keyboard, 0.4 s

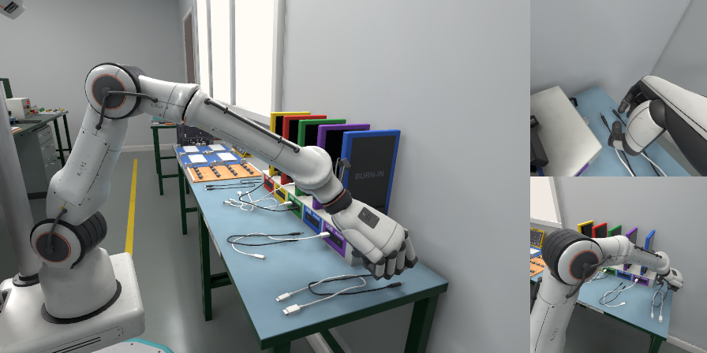R 279 406 603, 24 93 28, 76 0 -65, 11, tips 24 44 154, 25 90 157, 9 61 105, -14 57 94, -30 56 84. Base. Camera 452, 1 30 95, 100 -2 0

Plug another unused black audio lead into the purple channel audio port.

> d8 f26 w18 q1 j1 x1
